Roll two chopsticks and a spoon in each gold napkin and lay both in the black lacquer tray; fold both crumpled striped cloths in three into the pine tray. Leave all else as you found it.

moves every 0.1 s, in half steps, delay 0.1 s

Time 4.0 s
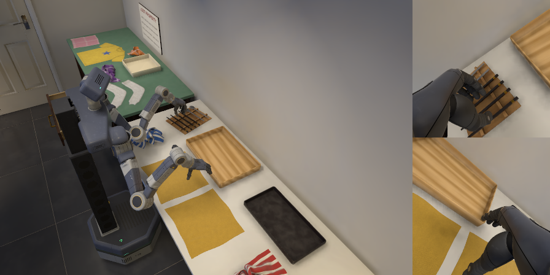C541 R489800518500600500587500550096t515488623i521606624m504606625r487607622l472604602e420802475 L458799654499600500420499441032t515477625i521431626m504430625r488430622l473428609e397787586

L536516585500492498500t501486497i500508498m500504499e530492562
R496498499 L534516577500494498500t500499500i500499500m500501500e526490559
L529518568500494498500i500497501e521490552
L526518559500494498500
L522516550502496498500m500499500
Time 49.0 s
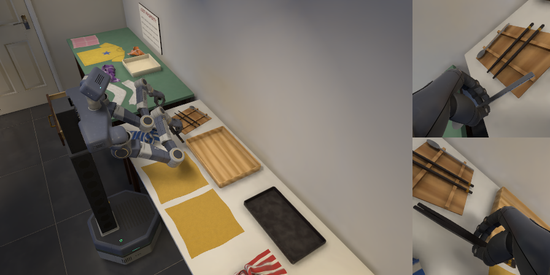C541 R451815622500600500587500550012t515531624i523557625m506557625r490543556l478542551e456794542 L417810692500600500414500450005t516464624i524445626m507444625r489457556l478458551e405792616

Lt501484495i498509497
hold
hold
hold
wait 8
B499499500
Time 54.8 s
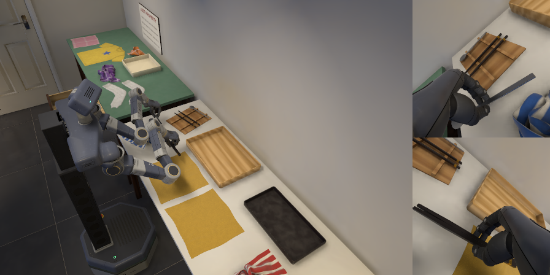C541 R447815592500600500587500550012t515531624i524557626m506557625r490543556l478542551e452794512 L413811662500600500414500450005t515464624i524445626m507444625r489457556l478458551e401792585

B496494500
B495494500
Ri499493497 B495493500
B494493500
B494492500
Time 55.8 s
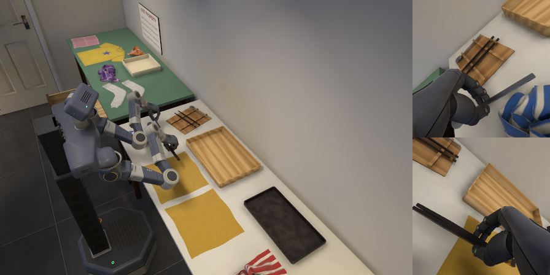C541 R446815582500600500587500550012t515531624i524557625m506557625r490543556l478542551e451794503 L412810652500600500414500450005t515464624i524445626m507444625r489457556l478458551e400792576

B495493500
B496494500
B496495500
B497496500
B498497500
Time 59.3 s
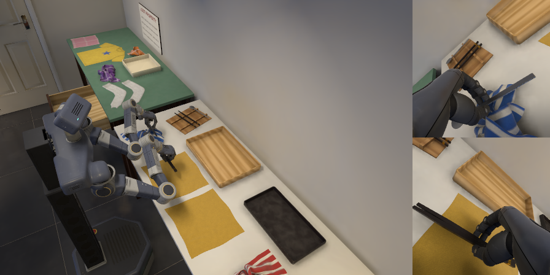C541 R444815560500600500587500550012t515531624i524557625m506557625r490543556l478542551e449794480 L410811630500600500414500450005t515464624i524445626m507444625r489457556l478458551e398792553

B494492500
Li498510496m499507497 B494492500
B494492500
B494492501
B494492500
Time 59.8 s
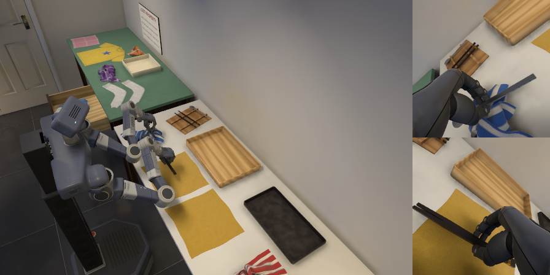C541 R443815554500600500587500550012t515531624i524557625m506557625r490543556l478542551e448794475 L409810624500600500414500450005t515465624i524445626m506444626r489457556l478458551e397792548

B494492500
B495493500
B495493500
B496494500
B496495500
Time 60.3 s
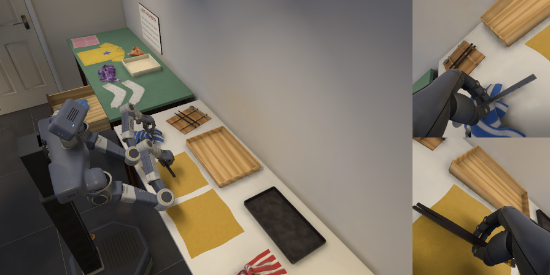C541 R443815549500600500587500550012t515531624i524557625m506557625r490543556l478542551e448794470 L408810619500600500414500450005t515465624i524445626m506444626r489457556l478458551e397792543

B497497500
B498498500
hold
B500499500
B499498500
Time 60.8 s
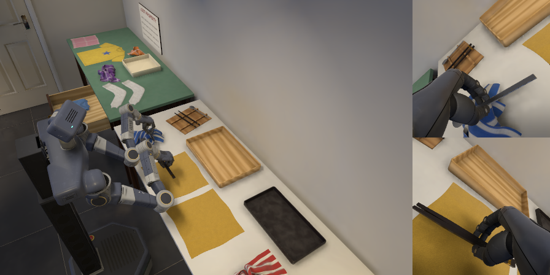C541 R442815548500600500587500550012t515531624i524557625m506557625r490543556l478542551e447794468 L408810618500600500414500450005t515465624i524445626m506444626r489457556l478458551e396792541

B498497500
B497496500
B496495500
B495494500
B495493500
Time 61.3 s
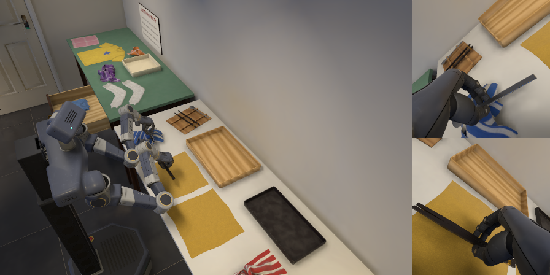C541 R442815545500600500587500550012t515531624i524557625m506557625r490543556l478542551e447794465 L408810615500600500414500450005t515465624i524445626m506444626r489457556l478458551e396792539

B495492500
B494492500
B494492500
B494492500
B494492500
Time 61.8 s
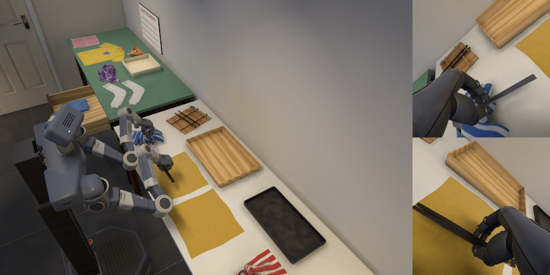C541 R441815540500600500587500550012t515531624i524557625m506557625r490543556l478542551e447794460 L407810610500600500414500450005t515465624i524445626m506444626r489457556l478458551e396792534

B495493500
Lt503484494 B495494500
B496494500
B496495500
B498496500
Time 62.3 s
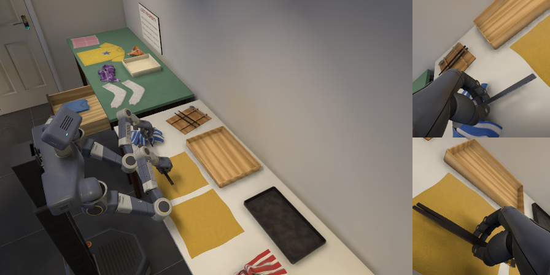C541 R441815536500600500587500550012t515531624i524557625m506557625r490543556l478542551e446794456 L407810606500600500414500450005t515465624i524445626m506444626r489457556l478458551e395792529

B498498500
hold
hold
hold
hold
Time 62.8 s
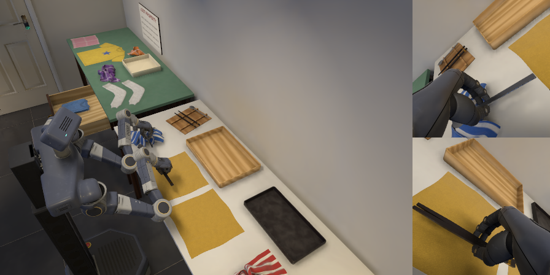C541 R441815535500600500587500550012t515531624i524557625m506557625r490543556l478542551e446794454 L407810605500600500414500450005t515465624i524445626m506444626r489457556l478458551e395792528

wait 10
Ri498493497
hold
hold
hold
hold
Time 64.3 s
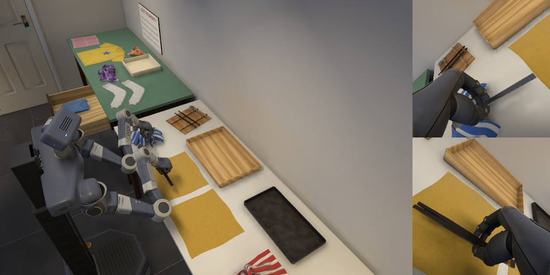C541 R441815535500600500587500550012t515531624i524557625m506557625r490543556l478542551e446794454 L407810605500600500414500450005t515465624i524445626m506444626r489457556l478458551e395792528

hold
hold
hold
hold
Ri499493498
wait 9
Ri498492497
hold
hold
hold
hold
R498502500
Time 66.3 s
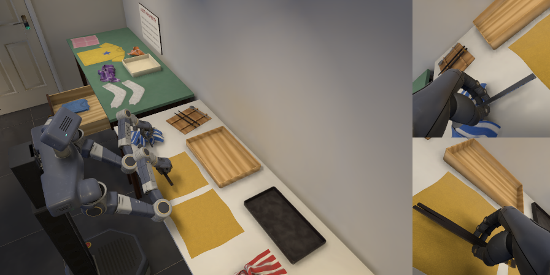C541 R441815535500600500587500550012t515531624i524557625m506557625r490543556l478542551e446794454 L407810605500600500414500450005t515465624i524445626m506444626r489457556l478458551e395792528

R498508502
R498516502
R497522504
R499528504
R497532506
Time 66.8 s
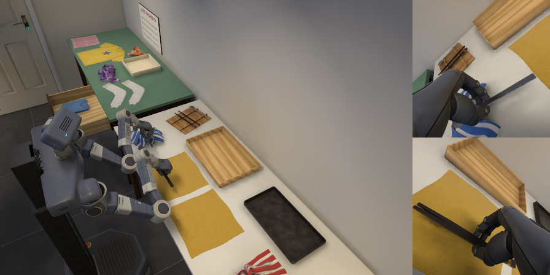C541 R441819535500600500587500550012t515531624i524557625m506557625r490543556l478542551e445796454 L407810605500600500414500450005t515465624i524445626m506444626r489457556l478458551e395792528

R497532506
R497532506
R499532504
R497530504e497508495
R497524504
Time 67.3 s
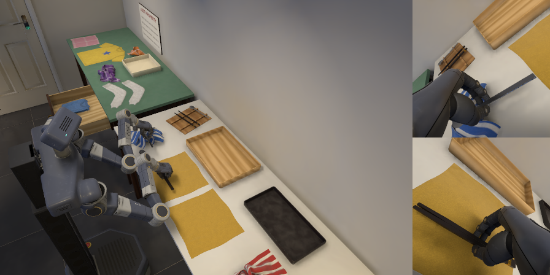C541 R440829537500600500586500550012t515531624i524557625m506557625r490543556l478542551e443801453 L407810605500600500414500450005t515465624i524445626m506444626r489457556l478458551e395792528

R498518502
R498514500
R498510500
R498508500
R498506500
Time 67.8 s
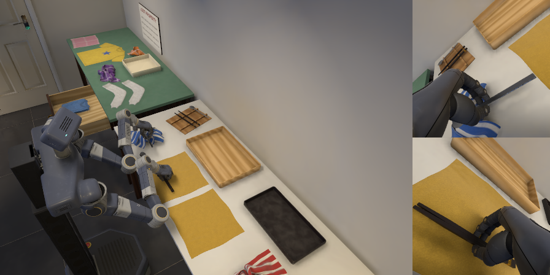C541 R440833538500600500587500550012t515531624i524557625m506557625r490543556l478542551e442802452 L407810605500600500414500450005t515465624i524445626m506444626r489457556l478458551e395792528

R498504500
R498502500
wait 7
Rt501514496
hold
hold
Rt501509498i499496499m500496499
Rt500501500i500499500m500499500
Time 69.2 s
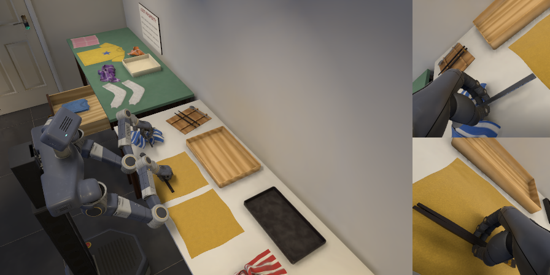C541 R440834538500600500587500550012t515531624i524557625m506557625r490543556l478542551e442803452 L407810605500600500414500450005t515465624i524445626m506444626r489457556l478458551e395792528

Rt500499500i500501500m500501500
Rt500498500i500502500m500502500 Lt502484495i497511496
Rt500497500i500504500m500504500
Rt500496500i500507500m500507500r500499501l500499501
Rt500497500i500507500r500499502
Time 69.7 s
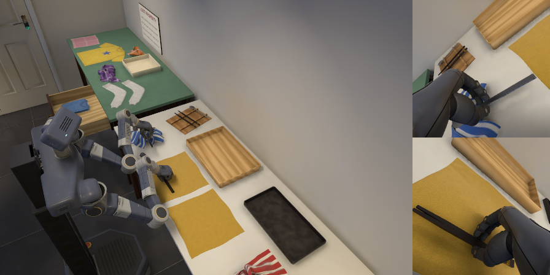C541 R440834538500600500587500550017t515528624i524560626m507560625r490543556l478542551e442803452 L407810605500600500414500450005t515465624i524446626m506444625r489457556l478458551e395792528

Rt500501500r500498506l501498505
Rr500499504l501499504
Rr500499507
Rl500500502
Rr500499503
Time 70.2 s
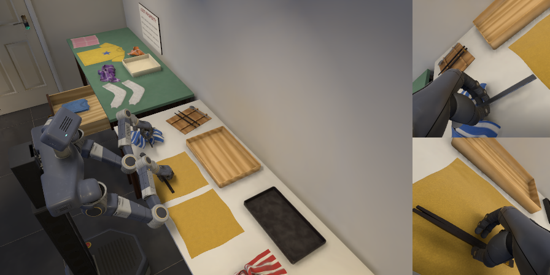C541 R440834538500600500587500550024t515527624i524566626m507566625r490541562l479540555e442803452 L407810605500600500414500450005t515465624i524446626m506444625r489457556l478458551e395792528

Rr500500502l500500502
hold
Rl500500502
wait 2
R500492498l501500501
R500482498
R498472498
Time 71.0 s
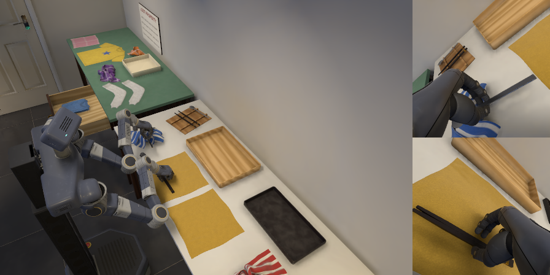C541 R440834538500600500587500550024t515528624i524566626m507566625r490540566l478539559e442803452 L407810605500600500414500450005t515465624i524446626m506444625r489457556l478458551e395792528

R499468496
R501466494
R501470494
R504476489e509484493
R508482479 L498498498
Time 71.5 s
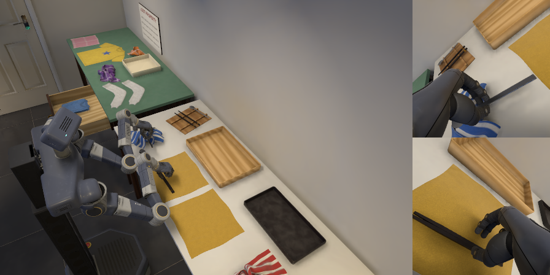C541 R441826537500600500587500550024t515528624i524566626m507566625r490540566l479539559e443800453 L407810605500600500414500450005t515465624i524446626m506444625r489457556l478458551e395792528

R512484464 L502500490
R516484452 L508502479
R520484441 L517502460
R524484431 L526504446
R525486423e493502424 L532506432
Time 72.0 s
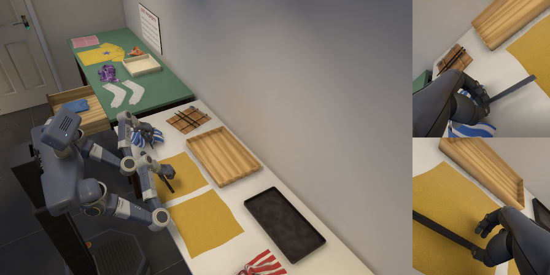C541 R445821526500600500586500550024t515528624i524566626m507566625r490540566l479539559e444799443 L409811600500600500414500450005t515465624i524446626m506444625r489457556l478458551e394793523

R528486418e488500417 L537506423e471514422
R529486416e480504415 L541508416e463514419
R529488416e472506416 L541510412e455516421
R528488418e465504419 L542512410e449518428
R528488420e460504424 L541512412e448516436
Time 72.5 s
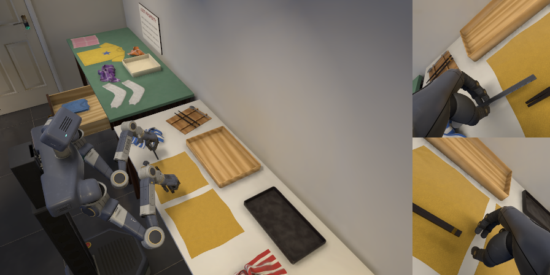C541 R453818504500600501586500550024t515528624i524566626m507566625r490540566l479539559e439801420 L419813579500600500414500450005t515465624i524446626m506444625r489457556l478458551e384798503

R525490425e459504432 L538512419e452514447
R522492431 L535512427e456512458
R518494442 L529512438e463510467
R516494454 L523512449e470508477
R512494467 L517514460e474508483
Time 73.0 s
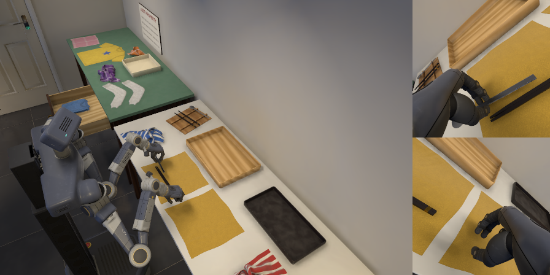C541 R460816484500600501586500550024t515528624i524566626m507566625r490540566l479539559e428802403 L430817558500600500414500450005t515465624i524446626m506444625r489457556l478458551e371802489

R506496479 L514514468e478508486
L511518471e480510488
R498498498 L511520473e479510490
L510520475
L508520475500498498500
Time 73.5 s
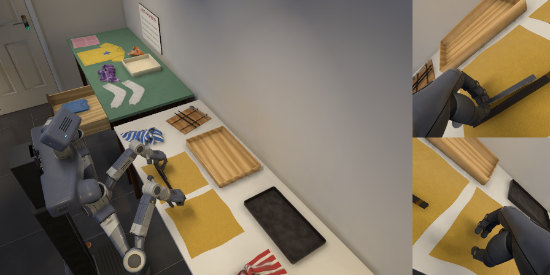C541 R462815479500600500586500550024t515528624i524566626m507566625r490540566l479539559e424802399 L434822548500600500414500450005t515465624i524446626m506444625r489457556l478458551e365804485

L508522479
L505522481
L505518483
L504514487
L501510492
